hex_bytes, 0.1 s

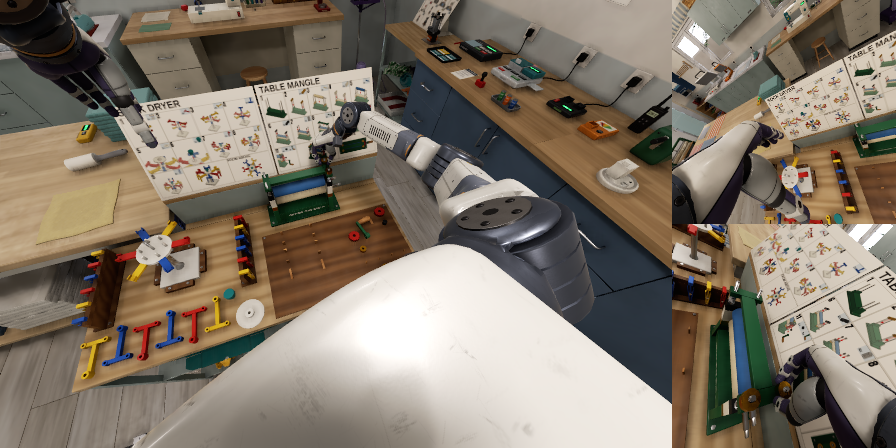R -44 574 646, 0 100 0, -93 0 36, 17, tips 13 31 123, 23 60 124, 6 66 125, -10 40 58, -21 40 53. L -317 214 334, 0 100 0, 63 0 -78, 96, tips 15 12 123, 21 -106 124, 4 -106 125, -13 -107 122, -28 -104 102. Base. Head -39 57. Camera 783, 0 84 54, 100 0 0

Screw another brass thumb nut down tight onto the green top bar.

8008008008008048C0FD5800800800800800800800800800800800800800800800800800800800800800000800800800800800800800800800800800800800800800800800800800800
